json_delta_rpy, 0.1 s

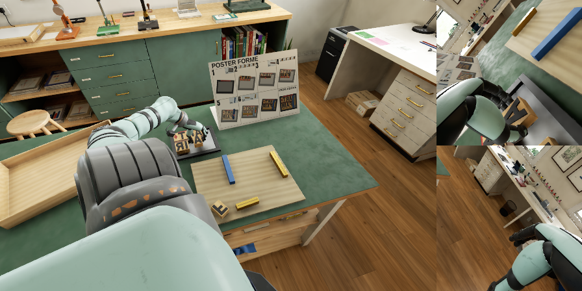R 413 -224 1062, 0 0 -100, 100 0 0, 81, tips 13 -10 103, 18 89 104, 3 90 105. L 250 665 845, 0 0 -100, -97 24 0, 32, tips 13 -17 104, 18 -61 105, 3 -61 105. Base. Head 61 46. Camera 48 72 1475, 31 61 -73, 88 -48 -3

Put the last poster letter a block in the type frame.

{"left": {"position": {"x": -0.5, "y": 0.2, "z": -5.5}, "grip": 0.21}}
